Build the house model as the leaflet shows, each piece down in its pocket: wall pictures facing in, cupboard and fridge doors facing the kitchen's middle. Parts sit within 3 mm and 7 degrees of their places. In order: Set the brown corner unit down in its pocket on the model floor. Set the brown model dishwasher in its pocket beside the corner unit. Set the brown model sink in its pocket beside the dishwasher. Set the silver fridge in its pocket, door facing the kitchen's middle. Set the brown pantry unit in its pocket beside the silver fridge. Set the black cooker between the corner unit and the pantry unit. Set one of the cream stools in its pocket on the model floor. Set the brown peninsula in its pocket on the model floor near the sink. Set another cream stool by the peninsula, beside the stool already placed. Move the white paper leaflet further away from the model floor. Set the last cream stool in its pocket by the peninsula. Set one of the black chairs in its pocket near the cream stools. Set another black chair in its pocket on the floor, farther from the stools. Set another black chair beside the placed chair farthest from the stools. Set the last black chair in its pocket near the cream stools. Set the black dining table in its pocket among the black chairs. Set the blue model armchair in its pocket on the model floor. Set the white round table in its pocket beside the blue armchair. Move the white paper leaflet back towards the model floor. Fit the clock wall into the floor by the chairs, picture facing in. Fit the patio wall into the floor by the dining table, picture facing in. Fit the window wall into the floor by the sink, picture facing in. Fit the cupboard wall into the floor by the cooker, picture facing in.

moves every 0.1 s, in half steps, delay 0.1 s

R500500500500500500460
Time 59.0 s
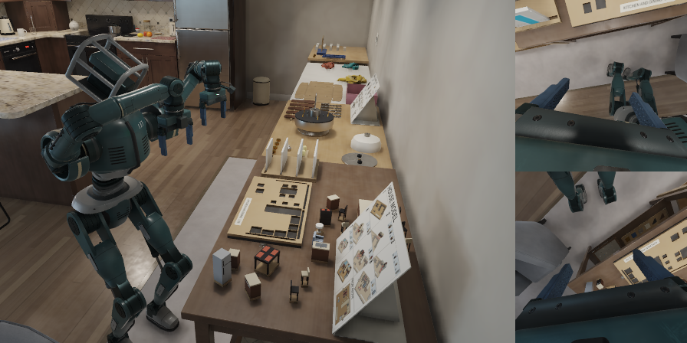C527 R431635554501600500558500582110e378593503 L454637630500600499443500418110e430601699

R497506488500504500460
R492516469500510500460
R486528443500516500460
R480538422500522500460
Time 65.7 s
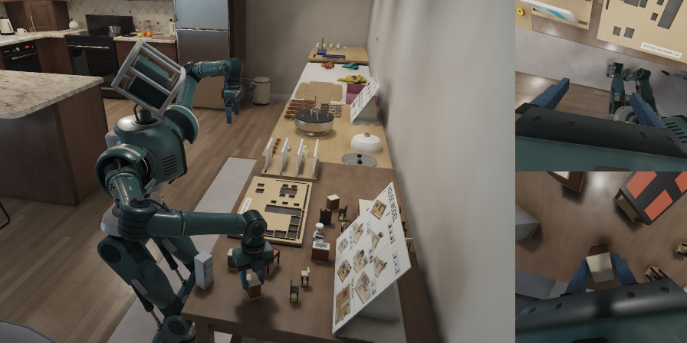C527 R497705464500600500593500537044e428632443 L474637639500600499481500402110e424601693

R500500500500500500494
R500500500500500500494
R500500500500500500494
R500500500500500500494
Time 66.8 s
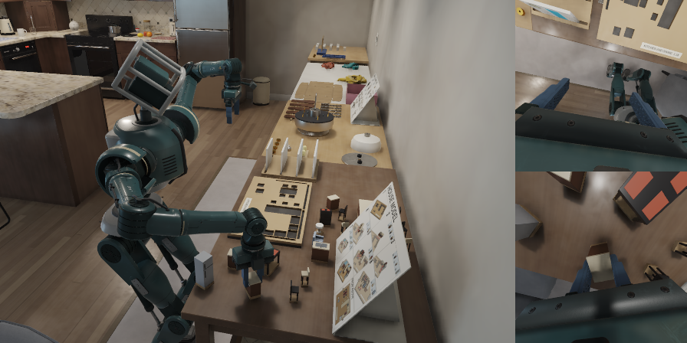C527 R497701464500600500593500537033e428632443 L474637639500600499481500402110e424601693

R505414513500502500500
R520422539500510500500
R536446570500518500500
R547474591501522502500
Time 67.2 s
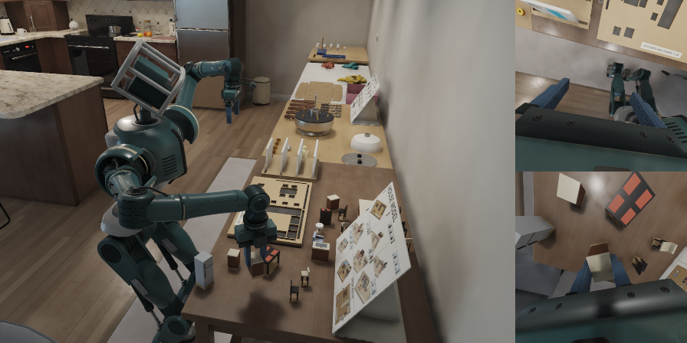C527 R500686470500600500594500533033e429625444 L474637639501600499481500402110e424601693

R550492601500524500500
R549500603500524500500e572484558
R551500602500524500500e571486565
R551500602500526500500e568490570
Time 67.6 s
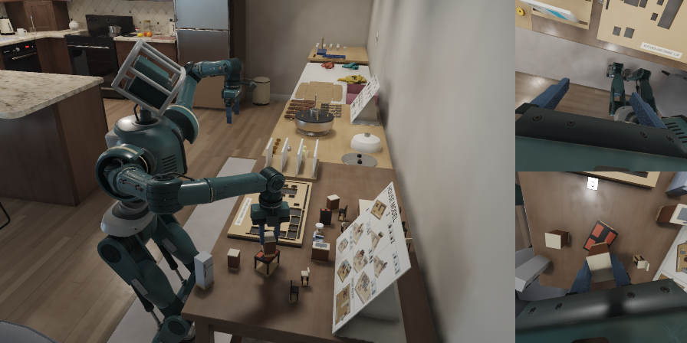C527 R511684491499600500599501516033e443622455 L474637639500600500481500402110e424601693

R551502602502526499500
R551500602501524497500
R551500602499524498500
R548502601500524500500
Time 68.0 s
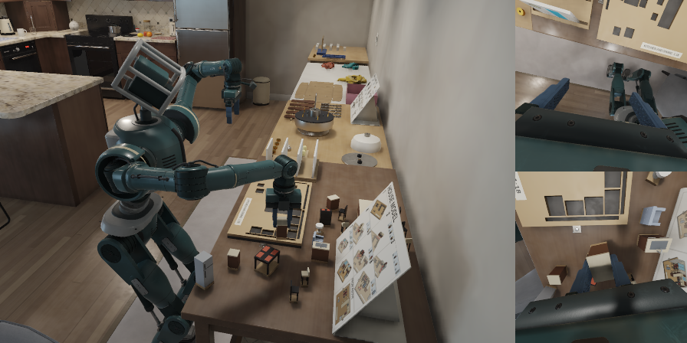C527 R522684512500600500600500497033e458621470 L474637639500600500481500402110e424601693

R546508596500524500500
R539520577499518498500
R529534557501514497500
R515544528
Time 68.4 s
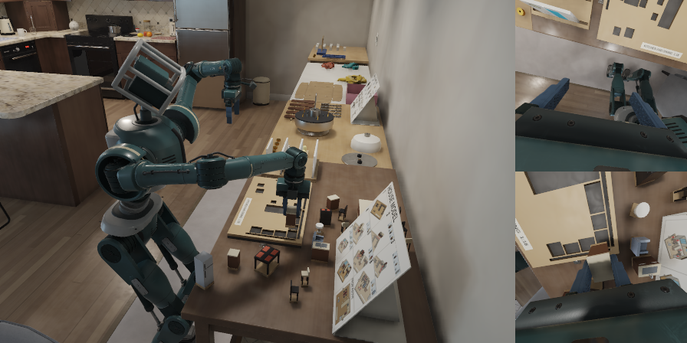C527 R531687531500600499598500482033e468624490 L474637639500600499481500402110e424601693

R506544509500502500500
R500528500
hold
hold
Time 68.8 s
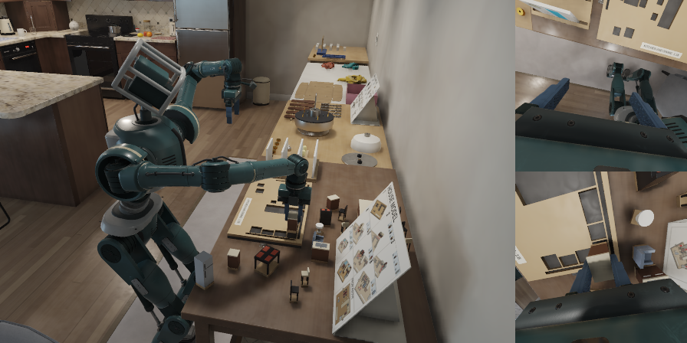C527 R533694533500600500598500480033e470629494 L474637639500600499481500402110e424601693

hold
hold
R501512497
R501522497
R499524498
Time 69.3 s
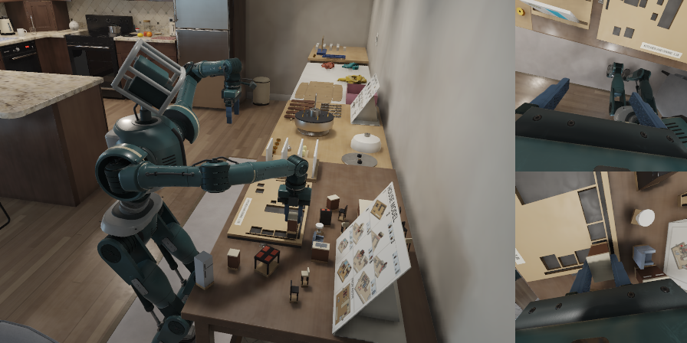C527 R533695533500600500598500480033e470629494 L474637639500600499481500402110e424601693

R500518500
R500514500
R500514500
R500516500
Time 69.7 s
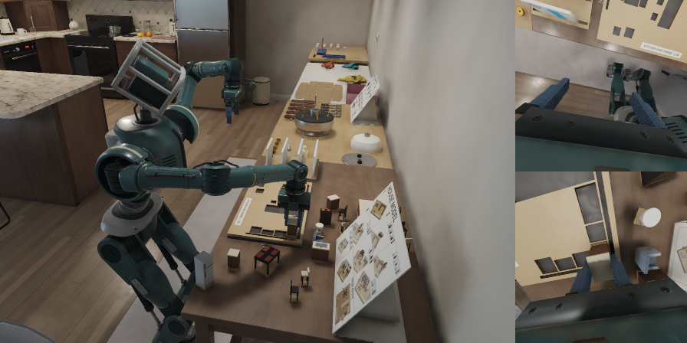C527 R533699533500600500598500480033e470631494 L474637639500600499481500402110e424601693

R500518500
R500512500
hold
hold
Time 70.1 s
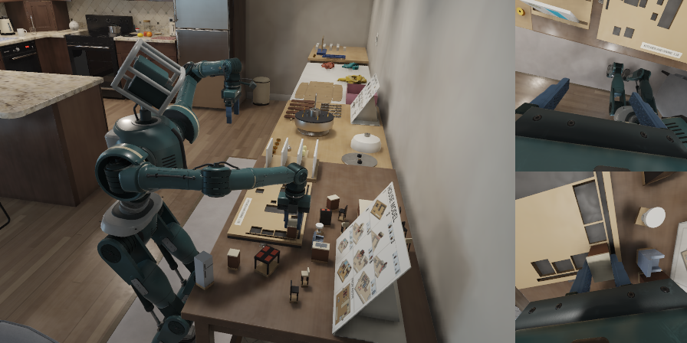C527 R533702533500600499598500480033e471633494 L474637639501600499481500402110e424601693

R500504500500502500512
hold
hold
hold
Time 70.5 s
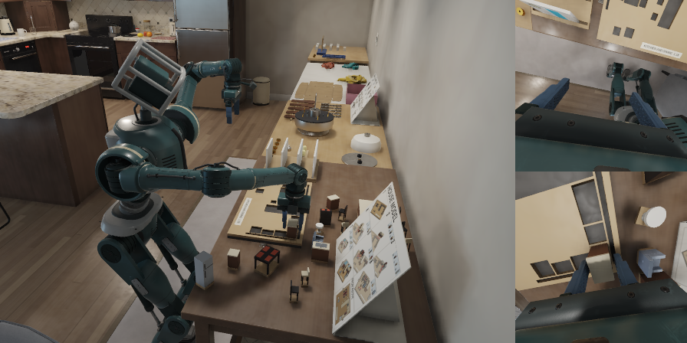C527 R533702533500600499598500479045e471633494 L474637639500600499481500402110e424601693

hold
hold
R500478500500498500505
R499454498
R491432495e491458488
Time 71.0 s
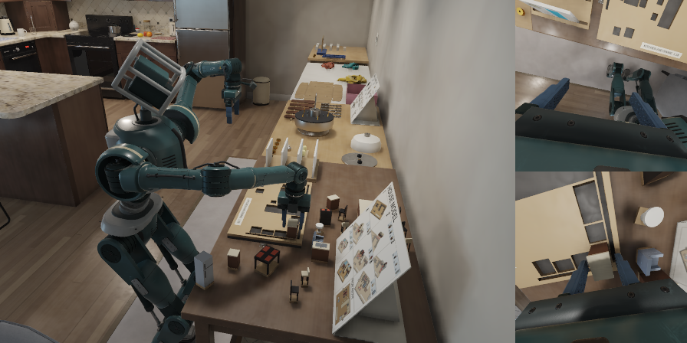C527 R533701533500600499598500480049e471632493 L474637639500600499481500402110e424601693

R479426485500502500500e483450472
R455442462e470452439
R430470442501502502500e454462411
R415488430501502502500
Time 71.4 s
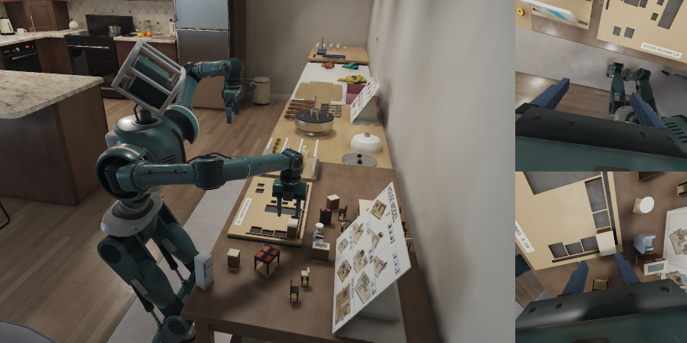C527 R526686527501600499598499479050e467623487 L474637640500600499481499402110e424601693

R410494430
R410496430500502500500
R412498429
R412498429501504502500
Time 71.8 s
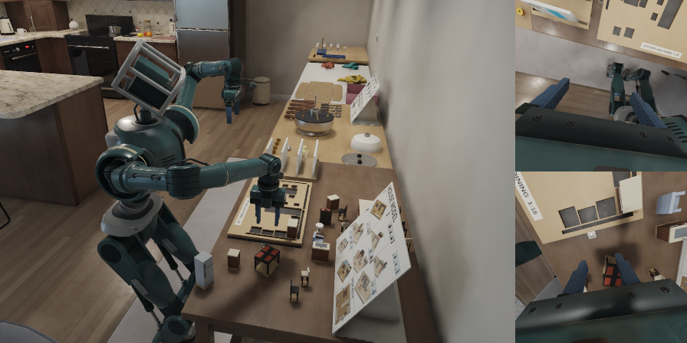C527 R507685513501600500597499478050e454618466 L474637639500600499481499402110e424602693

R412498429
R415500432499502503500
R424502437
R443510454e440508463
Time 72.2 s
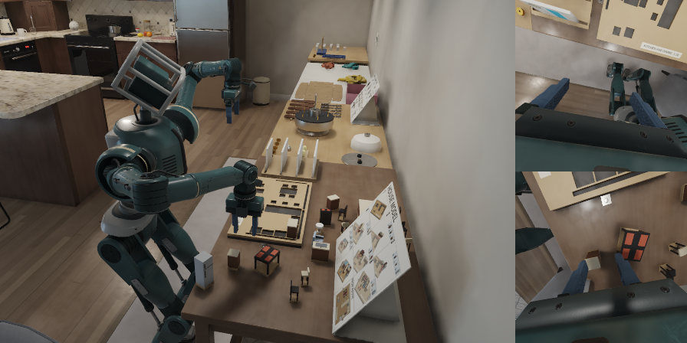C527 R489684499501600500597499476050e436619451 L474637639500600499481499402110e424602693

R466518473
R485514489
R494506496
R499500498500502500500
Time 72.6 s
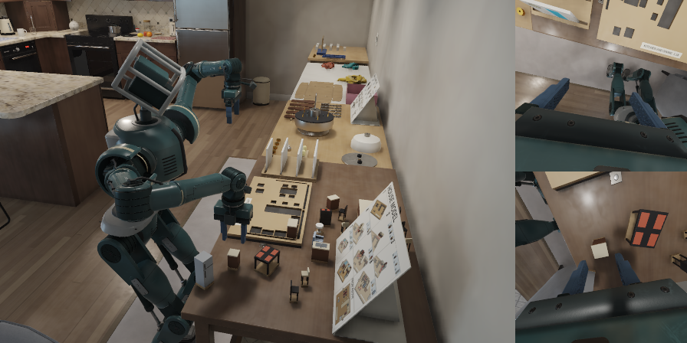C527 R482687494500600500597500476050e427621445 L474637639500600499481499402110e424601693

R500500500
hold
hold
R498524501
R499548503
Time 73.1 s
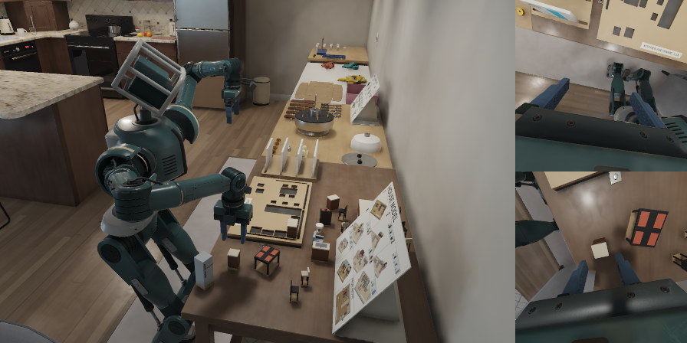C527 R482687494500600500597500475050e427621445 L474637639500600499481500402110e424601693

R499560503
R499560503
R498558501
R498550501
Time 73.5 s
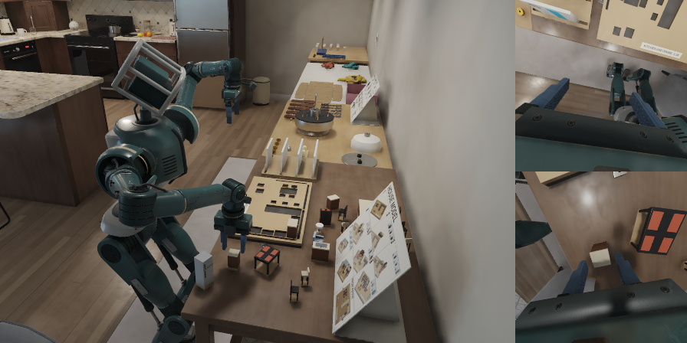C527 R482698494500600500597500475050e429625445 L474637639500600499481500402110e424601693

R500530500
hold
hold
hold
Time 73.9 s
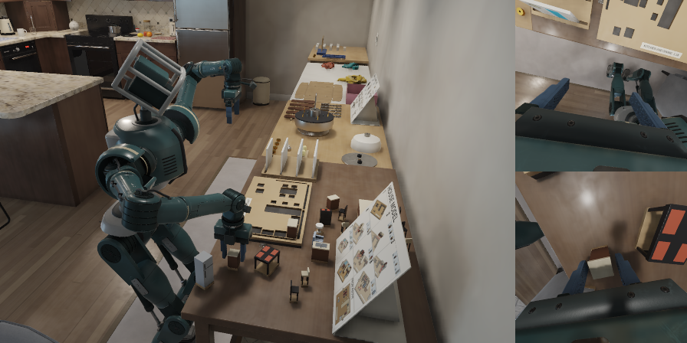C527 R482705494500600500597500475050e430628445 L474637639500600499481500402110e424601693

R500498500500498500494
hold
R500500500500500500494
R500500500500500500494
hold
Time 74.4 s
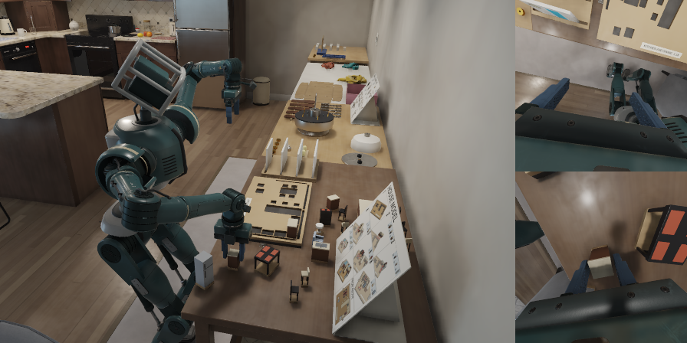C527 R482705494500600500597500476044e430628445 L474637639500600499481500402110e424601693

R500500500500500500494
hold
R500500500500500500494
hold
